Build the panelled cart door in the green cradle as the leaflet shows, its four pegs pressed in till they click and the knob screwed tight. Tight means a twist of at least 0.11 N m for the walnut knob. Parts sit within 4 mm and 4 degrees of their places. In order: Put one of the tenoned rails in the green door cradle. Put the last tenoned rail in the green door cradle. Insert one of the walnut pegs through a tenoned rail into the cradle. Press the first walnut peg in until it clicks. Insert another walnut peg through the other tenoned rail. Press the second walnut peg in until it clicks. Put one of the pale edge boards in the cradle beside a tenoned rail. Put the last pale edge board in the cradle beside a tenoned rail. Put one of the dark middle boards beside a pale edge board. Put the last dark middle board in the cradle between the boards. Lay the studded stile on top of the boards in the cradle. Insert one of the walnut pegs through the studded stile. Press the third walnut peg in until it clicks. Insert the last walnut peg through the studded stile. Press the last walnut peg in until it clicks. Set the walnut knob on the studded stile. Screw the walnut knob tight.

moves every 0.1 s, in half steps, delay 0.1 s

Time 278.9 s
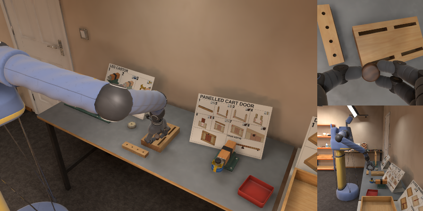C533 R492748551499591540578476558023t500475658i515521660m485520660e460612428

R389454575534522509500
R388454573533520507500
R388454573533520507500e493506490
R389452575533522507500
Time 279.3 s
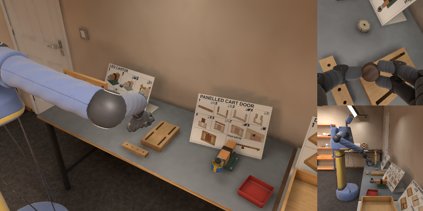C533 R469738566503580559587469538023t500475658i515521660m485520660e457614422

R389452576533522507500
R386454573533522507500
R386452573533522507500e512542532
R388452573533522507500e517552551
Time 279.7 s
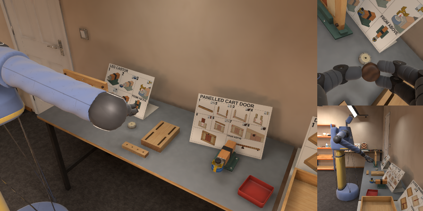C533 R446728583510566575593467516023t500475658i515521660m485520660e458618424

R387454575535522504500e519574565
R387456575535522504500e517598585
R397464568531520506500
R407468561526518505500
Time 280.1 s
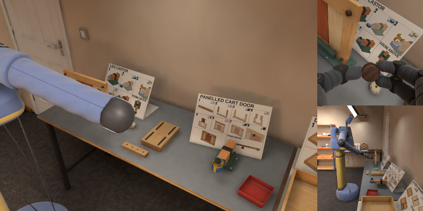C533 R424718598520548585595470495023t500475658i515521660m485520660e462633439

R414474556526516503500e482632593
R418480553526516503500e468642597
R421484550523518501500e454650597
R421488550521518502500
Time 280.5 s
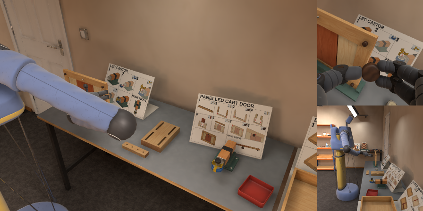C533 R406712611528534590595476479023t500475658i515521660m485520660e459659459

R423490550521516502500
R425494549521516502500e413638586
R423496550521518502500e401632590
R420498553521518502500e391624589
